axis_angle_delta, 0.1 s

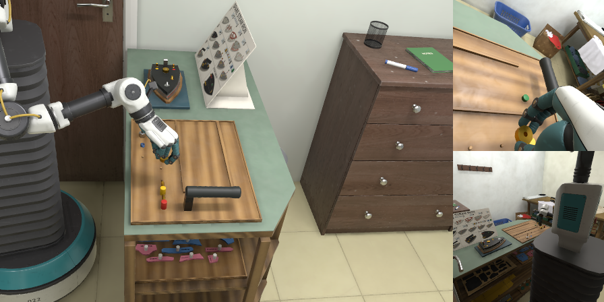R 427 -480 100, 0 0 -100, 74 -67 0, 17, tips 16 31 125, 24 63 126, 6 62 125, -10 43 56, -22 42 51. Base. Camera 96 -1500 979, 37 70 -61, 92 -36 13

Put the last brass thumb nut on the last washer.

position: 1.5 2.1 2.5; rotation: 0.01 0.00 1.00 8.0; gripper: 0.2; thumb: 0.2 1.4 -0.4; index: -0.2 -0.9 -0.3; middle: 0.0 -0.4 -0.2; ring: 0.0 0.0 0.0; little: 0.0 0.0 0.0
base: 0.0 0.0 0.0
